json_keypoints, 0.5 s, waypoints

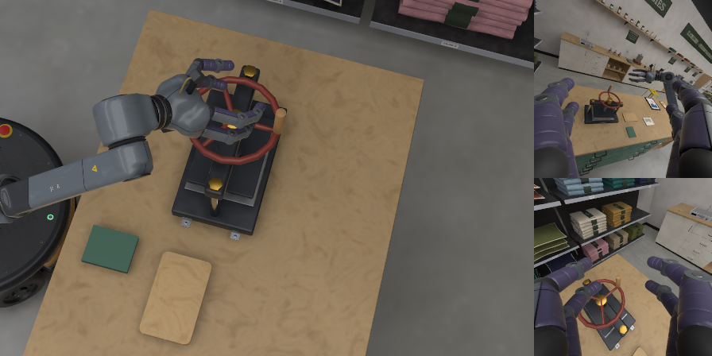R 568 -570 528, 87 -1 -49, 4 -100 8, 87, tips 22 -58 176, 22 48 176, -22 48 176, -22 -48 176. L 483 15 687, 34 -92 -17, -82 -38 43, 151, tips 22 88 176, 22 -88 176, -22 -88 176, -22 88 176. Camera 139 -1211 1998, 25 30 -92, 86 -51 7
{"right": {"points": [463.3, -569.1, 586.2, 566.0, -516.4, 523.4, 570.0, -623.1, 531.8], "thumb": [22.1, -57.9, 176.0], "index": [22.1, 48.4, 176.1], "middle": [-22.1, 48.4, 176.1], "ring": [-22.1, -48.4, 176.1]}, "left": {"points": [441.7, 126.1, 707.0, 412.7, -17.5, 724.0, 552.8, 47.7, 650.0], "thumb": [22.1, 87.6, 175.9], "index": [22.1, -87.7, 175.8], "middle": [-22.1, -87.7, 175.8], "ring": [-22.1, 87.7, 175.8]}}

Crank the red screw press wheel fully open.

{"right": {"points": [508.5, -562.9, 489.8, 597.7, -529.0, 408.7, 598.1, -600.3, 410.7], "thumb": [22.1, -37.3, 176.0], "index": [22.1, 32.9, 176.2], "middle": [-22.1, 32.9, 176.2], "ring": [-22.1, -32.9, 176.2]}, "left": {"points": [441.6, 126.0, 707.3, 412.6, -17.6, 724.3, 552.7, 47.6, 650.4]}}
